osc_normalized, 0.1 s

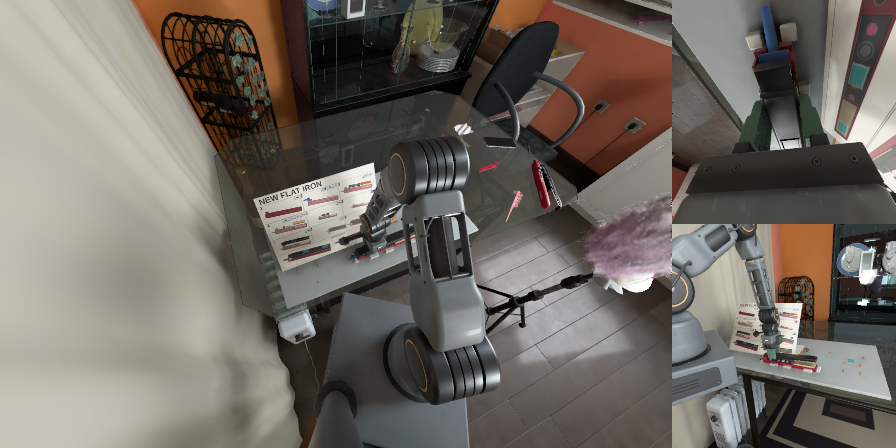R 407 132 59, 4 -6 -100, 82 57 0, 35. Base. Head 12 58. Camera 7 181 828, 52 11 -85, 21 -98 0

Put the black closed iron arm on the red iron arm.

[-0.004, 0.002, -0.004, 0.000, 0.000, 0.000, 0.99, 0.000, 0.000, 0.000, 0.000, 0.000]
